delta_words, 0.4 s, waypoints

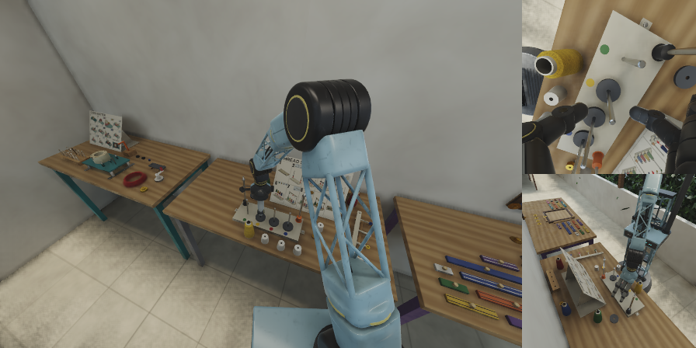R -2 733 610, 0 100 1, -2 -1 100, 60, tips 0 -43 167, 30 122 159, 0 41 169, -30 124 157. Base. Camera 827, 0 64 77, 100 0 0

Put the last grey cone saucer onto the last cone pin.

R left 5 up 69 away 25 ccw 3 open 2t500499502i500504497m500501502r500500500 B500500500
